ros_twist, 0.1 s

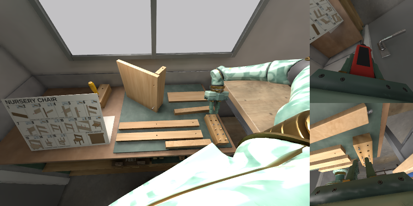R 285 -499 112, -51 25 -82, -42 -91 -1, 21. L 521 676 405, 26 9 -96, -35 94 -1, 42. Base. Head -27 50. Camera 130 -34 611, 57 -29 -77, -45 -89 0

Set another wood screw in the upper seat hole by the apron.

right_twist: {linear: {x: 0.002, y: 0.000, z: 0.004}, angular: {x: 0.02, y: 0.01, z: -0.01}}
right_gripper: {position: 0.021}
left_twist: {linear: {x: 0.000, y: 0.000, z: 0.000}, angular: {x: 0.00, y: 0.00, z: 0.00}}
left_gripper: {position: 0.032}
cmd_vel: {linear: {x: 0.000, y: 0.000}, angular: {z: 0.00}}
head: {pan: 0.00, tilt: 0.00}
